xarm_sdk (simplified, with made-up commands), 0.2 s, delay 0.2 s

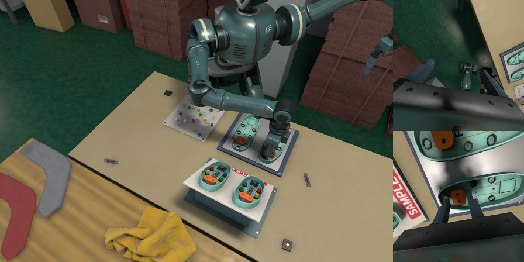R 553 -95 49, 0 0 -100, -69 72 0, 40. L 471 342 271, -1 -1 -100, 0 -100 1, 110. Base. Camera 1048 -539 897, -61 18 -77, 29 96 -1
right.set_servo_cartesian([553.0, -94.9, 48.8, -179.9, -0.2, -136.4])
right.set_gripper_position(308)
left.set_servo_cartesian([471.4, 342.0, 270.8, 179.7, 0.3, 0.0])
left.set_gripper_position(850)
base.move(0.0, 0.0, 0.0)

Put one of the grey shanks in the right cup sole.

right.set_servo_cartesian([534.4, -165.7, 100.2, -179.8, -0.1, -134.1])
right.set_gripper_position(146)
left.set_servo_cartesian([471.3, 342.1, 270.8, 179.7, 0.3, 0.0])
base.move(-0.1, 0.1, 0.0)
